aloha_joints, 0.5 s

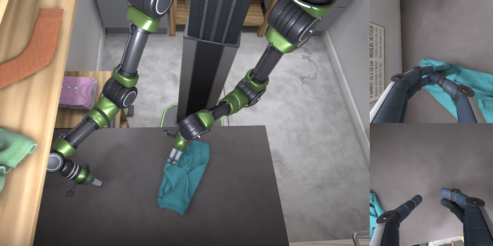R joints 27 27 68 46 -107 80, 583 -380 120, 2 11 -99, -15 -98 -11, 36, tips 0 -27 146, 12 26 147, -12 26 147. L joints -40 -1 111 12 -104 35, 435 -79 154, 58 -27 -77, -80 -2 -60, 0, tips 0 6 143, 12 -6 145, -12 -6 145. Torso joints 721. Base. Camera 734 -39 1186, -42 -1 -91, -17 98 7
[-0.706, -0.016, 1.935, 0.216, -1.821, 0.613, 0.00, 0.000, 0.006, 0.143, 0.012, -0.006, 0.145, -0.012, -0.006, 0.145, 0.477, 0.468, 1.185, 0.795, -1.860, 1.400, 0.28, 0.000, -0.027, 0.146, 0.012, 0.026, 0.147, -0.012, 0.026, 0.147, 0.721, 0.000, 0.000, 0.000]

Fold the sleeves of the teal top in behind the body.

[-0.659, -0.031, 1.970, 0.365, -1.756, 1.008, 0.00, 0.000, 0.001, 0.141, 0.012, -0.002, 0.143, -0.012, -0.003, 0.143, 0.477, 0.468, 1.185, 0.795, -1.860, 1.401, 0.28, 0.000, -0.027, 0.146, 0.012, 0.026, 0.147, -0.012, 0.026, 0.147, 0.721, 0.000, 0.000, 0.000]
